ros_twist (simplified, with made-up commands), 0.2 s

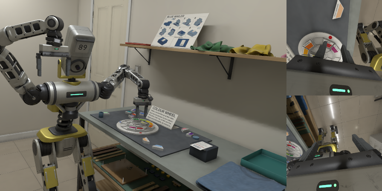R 283 -190 450, 0 0 -100, 0 -100 0, 110. L 191 421 155, 0 0 -100, -32 -95 0, 46. Base. Camera 1297 -558 598, -73 65 -20, 65 76 9

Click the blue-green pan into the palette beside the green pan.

right_twist: {linear: {x: 0.000, y: 0.000, z: 0.000}, angular: {x: 0.00, y: 0.00, z: 0.00}}
right_gripper: {position: 0.110}
left_twist: {linear: {x: 0.000, y: 0.000, z: 0.000}, angular: {x: 0.00, y: 0.00, z: 0.00}}
left_gripper: {position: 0.046}
cmd_vel: {linear: {x: -0.301, y: 0.000}, angular: {z: 0.01}}
